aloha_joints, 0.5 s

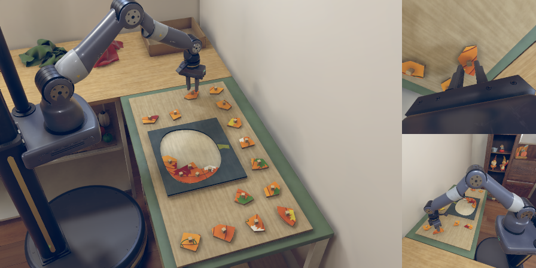R joints -1 63 61 0 56 143, 635 8 856, 0 0 -100, -61 79 0, 27. Torso joints 540. Base. Camera -106 -1264 1915, 39 63 -67, 85 -53 0
[-0.012, 1.092, 1.062, 0.002, 0.985, 2.499, 0.24, 0.540, 0.000, 0.000, 0.000]

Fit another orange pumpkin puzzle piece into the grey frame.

[-0.010, 1.123, 1.066, 0.002, 0.948, 2.497, 0.24, 0.540, 0.000, 0.000, 0.000]
